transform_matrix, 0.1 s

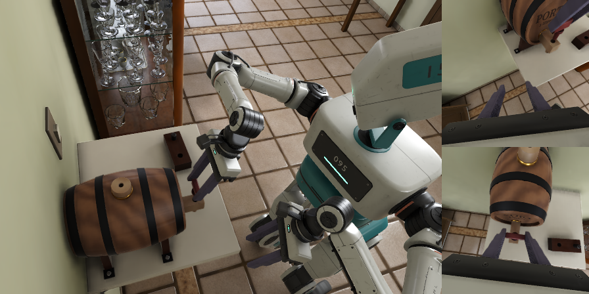R 515 -141 196, 40 -8 -91, -20 -98 0, 52. L 455 69 154, 43 -24 -87, -49 -87 0, 58. Base. Camera 747 251 964, -37 -49 -79, -87 49 10
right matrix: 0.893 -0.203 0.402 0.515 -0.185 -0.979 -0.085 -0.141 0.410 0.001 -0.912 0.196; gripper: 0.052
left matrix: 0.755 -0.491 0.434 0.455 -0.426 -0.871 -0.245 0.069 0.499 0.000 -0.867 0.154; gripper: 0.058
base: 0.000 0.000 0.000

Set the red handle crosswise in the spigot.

right matrix: 0.897 -0.204 0.393 0.515 -0.186 -0.979 -0.083 -0.141 0.401 0.001 -0.916 0.186; gripper: 0.042
